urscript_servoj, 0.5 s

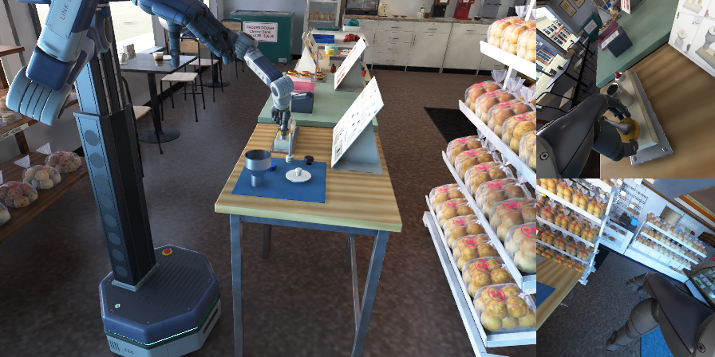R joints 65 77 -33 94 76 -97 12, 492 -360 1322, 17 21 -96, 98 8 19, 96, tips 15 -12 123, 21 106 124, 4 106 125, -13 107 122, -28 104 102. L joints 52 65 -107 78 47 -99 145, 441 374 903, 0 -1 -100, 31 -95 1, 43, tips 15 -17 124, 24 -75 125, 6 -76 125, -10 -40 66, -22 -39 60. Torso joints 710. Base. Camera 849 -998 1460, -28 83 -48, 94 34 2
servoj([1.1411, 1.3407, -0.5709, 1.6378, 1.3203, -1.6985, 0.2109]) # right
rq_move(0) # right
set_thumb([0.015, -0.012, 0.123]) # right
set_index([0.021, 0.106, 0.124]) # right
set_middle([0.004, 0.106, 0.125]) # right
set_ring([-0.013, 0.107, 0.122]) # right
set_little([-0.028, 0.104, 0.102]) # right
servoj([0.9034, 1.1430, -1.8759, 1.3623, 0.8127, -1.7291, 2.5269]) # left
rq_move(141) # left
set_thumb([0.015, -0.017, 0.124]) # left
set_index([0.024, -0.075, 0.125]) # left
set_middle([0.006, -0.076, 0.125]) # left
set_ring([-0.010, -0.040, 0.066]) # left
set_little([-0.022, -0.039, 0.060]) # left
set_torso([0.710])
set_base([0.000, 0.000, 0.0000])

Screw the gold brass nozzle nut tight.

servoj([1.1411, 1.3418, -0.5702, 1.6373, 1.3210, -1.6991, 0.2112]) # right
servoj([1.0136, 1.2346, -2.0703, 1.5772, 0.6540, -1.4982, 2.2891]) # left
rq_move(195) # left
set_thumb([0.016, -0.035, 0.121]) # left
set_index([0.023, -0.065, 0.124]) # left
set_middle([0.006, -0.065, 0.123]) # left
set_ring([-0.010, -0.041, 0.064]) # left
set_little([-0.021, -0.040, 0.058]) # left
set_base([0.000, 0.000, 0.0001])
